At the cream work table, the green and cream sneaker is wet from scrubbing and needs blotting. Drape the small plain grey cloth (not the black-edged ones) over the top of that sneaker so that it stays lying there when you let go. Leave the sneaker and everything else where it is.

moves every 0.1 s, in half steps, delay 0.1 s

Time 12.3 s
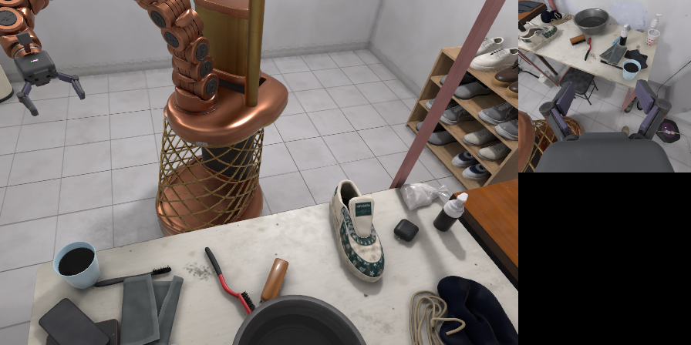C546 R391630426559546433425500434096e382585518

hold
R507506493501502501500
R518516481502504504493
R533530462503506506500
R545542446504508507491
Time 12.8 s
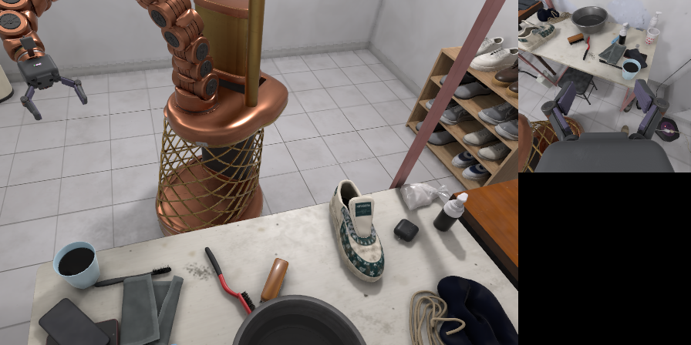C546 R395633421556548432423499436089e384585515

R553548435504508507500
R559552432504508507494
R560554430504510504500
R557552430504512504494
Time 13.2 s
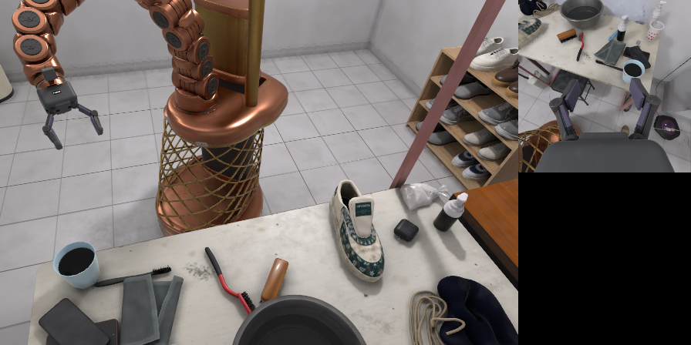C546 R407644407551553432420498440080e389587503

R560552430503512503500
R563554430503512500493
R561552429503514497500
R561552429501516499493
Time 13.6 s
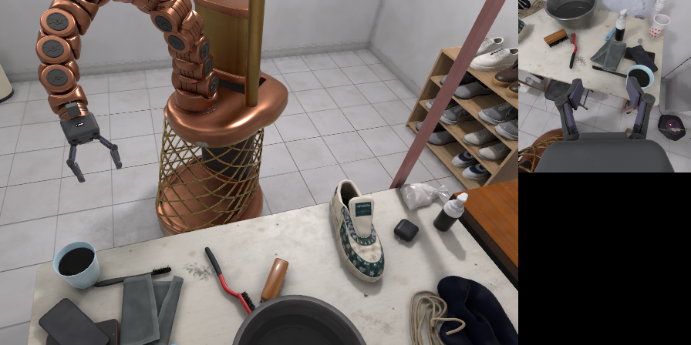C546 R420656392545555429416500446070e396592488

R561552429501520499500
R563550430500522497493
R563550430499524499500
R563550430499528499493
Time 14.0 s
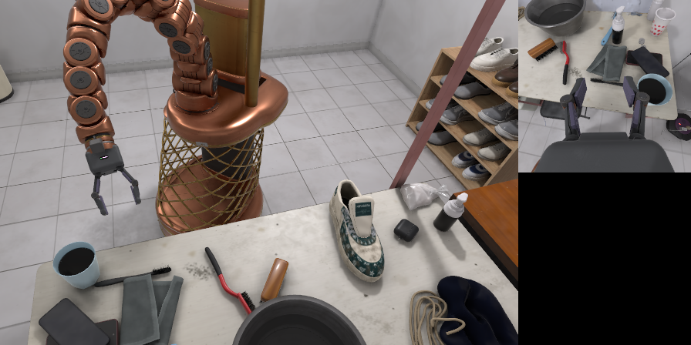C546 R433666376536554424409502459060e404599475

R564550429499530499500
R566550430500532500493
R564550431501534501500
R564548434500536503494e601542430
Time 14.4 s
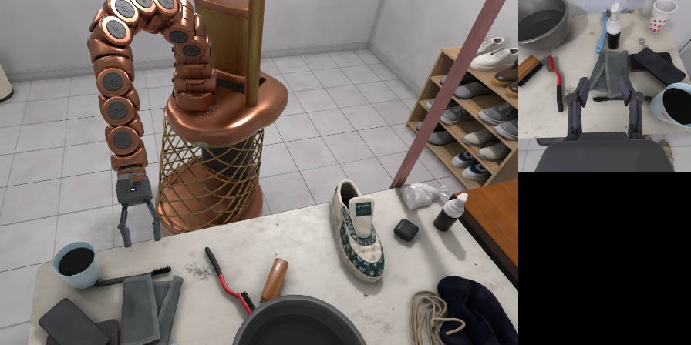C546 R447677361519555419402503479050e419610460

R560546436500536503500
R556542437502534504500
R546534450502530504500
R534522466502522504500
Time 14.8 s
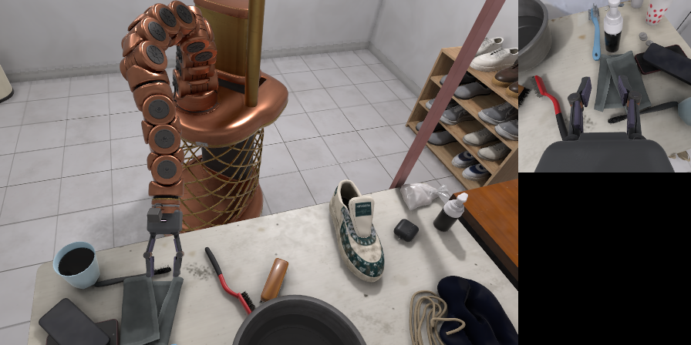C546 R459686349499557418400501502046e443615446

R518510481
R508504491500504500497
hold
hold
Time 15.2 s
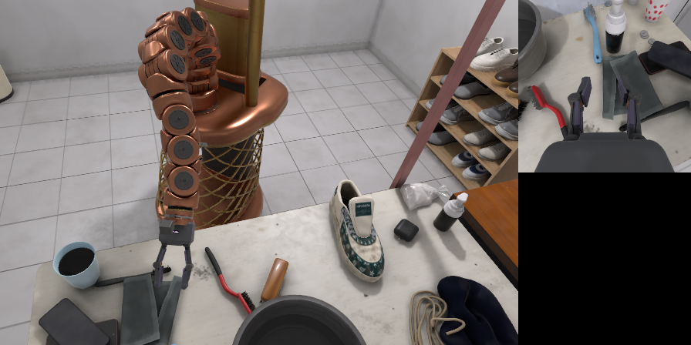C546 R461688346495557418400500507043e449615443

hold
R500500500
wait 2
R500502500
R498512496
R498528487
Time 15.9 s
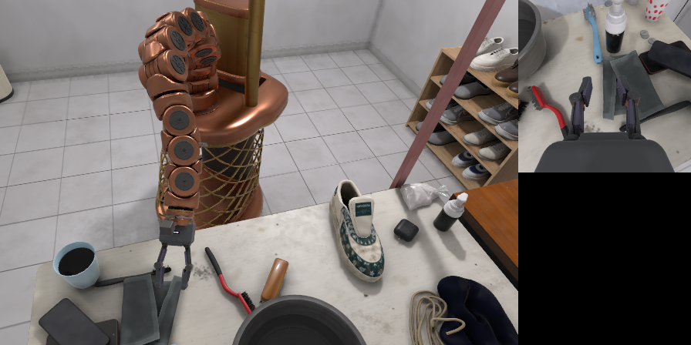C546 R461689346494557418400500507043e449616443

R498544479
R498556473
R496558475499502501500
R498556482
